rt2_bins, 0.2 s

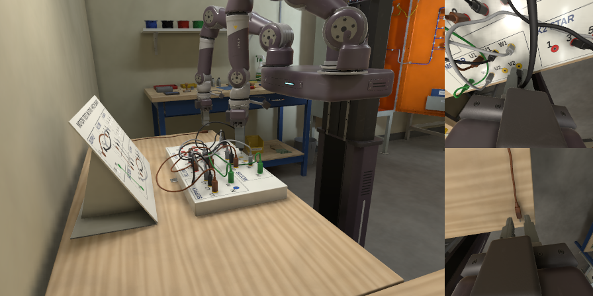R 264 -530 872, -1 -1 -100, 1 -100 1, 24. L 279 -23 910, -1 1 -100, -50 -87 0, 12. Base. Camera 635 876 1210, -29 -90 -31, -95 32 -3

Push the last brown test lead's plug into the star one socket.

0 121 129 114 129 127 125 191 128 128 121 128 128 128 255 128 128 128
